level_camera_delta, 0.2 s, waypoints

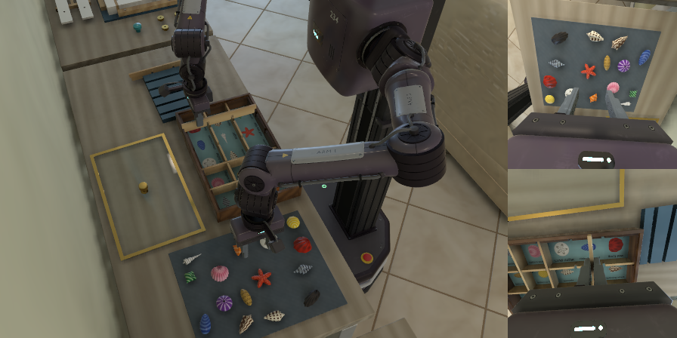R -160 1091 1044, 0 100 0, -37 0 93, 5. L 11 1035 582, 0 100 0, -93 0 -37, 50. Base. Camera 1198, 0 79 62, 100 0 0

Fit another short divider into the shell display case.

R524510469500501500495 L500500500 B500500500
